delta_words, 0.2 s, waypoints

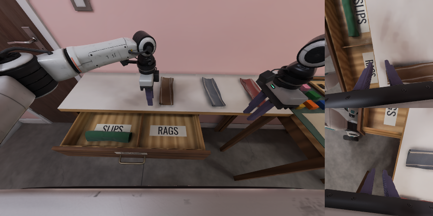R 365 373 257, 0 100 0, 2 0 100, 24. L -59 405 369, 0 100 -1, 2 1 100, 40. Base. Head 0 52. Camera 1275, 0 79 61, 100 0 0

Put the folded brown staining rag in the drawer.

R right 0 tipaway 0 L right 39 down 10 away 15 tipaway 1
